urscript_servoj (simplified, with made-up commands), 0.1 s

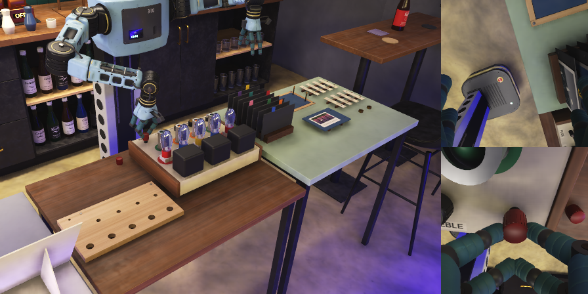R joints 78 52 -96 103 89 -86 136, 411 -225 112, -22 -2 -97, 8 -100 0, 15, tips 18 -15 130, 19 16 131, -19 5 126, -19 -4 126. L joints 101 90 -85 117 -83 104 6, 372 399 305, 0 0 -100, 93 -37 0, 112, tips 19 66 131, 19 -66 131, -19 -66 131, -19 66 131. Torso joints 733. Base. Camera 1570 -1032 952, -57 62 -54, 70 71 7
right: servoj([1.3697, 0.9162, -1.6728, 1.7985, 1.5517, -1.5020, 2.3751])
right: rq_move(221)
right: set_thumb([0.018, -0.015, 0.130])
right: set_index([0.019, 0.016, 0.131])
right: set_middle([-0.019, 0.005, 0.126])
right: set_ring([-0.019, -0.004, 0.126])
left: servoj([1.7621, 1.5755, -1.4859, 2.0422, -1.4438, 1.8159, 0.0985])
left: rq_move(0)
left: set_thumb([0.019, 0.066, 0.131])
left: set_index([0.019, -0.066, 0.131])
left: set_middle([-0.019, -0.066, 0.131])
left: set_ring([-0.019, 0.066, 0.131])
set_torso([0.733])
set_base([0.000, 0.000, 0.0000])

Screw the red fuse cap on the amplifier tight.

right: servoj([1.3570, 0.9474, -1.6554, 1.8018, 1.5920, -1.4500, 2.6781])
right: rq_move(254)
right: set_thumb([0.018, 0.018, 0.110])
right: set_index([0.019, -0.030, 0.093])
right: set_middle([-0.019, -0.028, 0.097])
right: set_ring([-0.019, 0.029, 0.097])
